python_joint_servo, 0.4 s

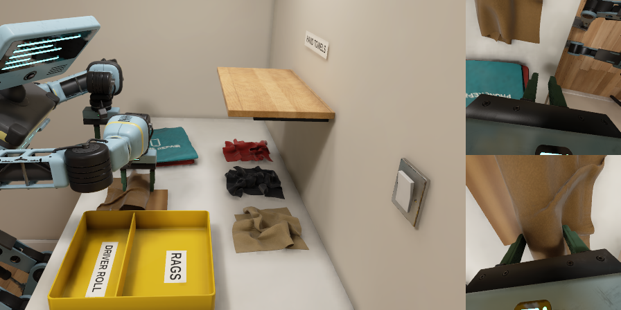R joints 131 14 -92 95 96 -88 -8, 488 0 24, -1 1 -100, -100 1 1, 72. L joints 139 44 -82 133 110 -96 1, 361 159 107, 0 1 -100, -100 0 0, 22. Torso joints 271. Base. Camera 627 -1196 661, 12 91 -40, 99 -10 5
right.servo_j([2.280, 0.239, -1.605, 1.665, 1.669, -1.543, -0.141])
right.gripper.move(0.072)
left.servo_j([2.433, 0.772, -1.432, 2.323, 1.918, -1.680, 0.010])
left.gripper.move(0.022)
torso.move(0.271)
base.move(0.000, 0.000, 0.000)

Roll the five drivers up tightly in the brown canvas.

right.servo_j([2.287, 0.237, -1.621, 1.655, 1.676, -1.529, -0.152])
right.gripper.move(0.064)
left.servo_j([2.429, 0.772, -1.435, 2.324, 1.913, -1.678, 0.009])
torso.move(0.273)
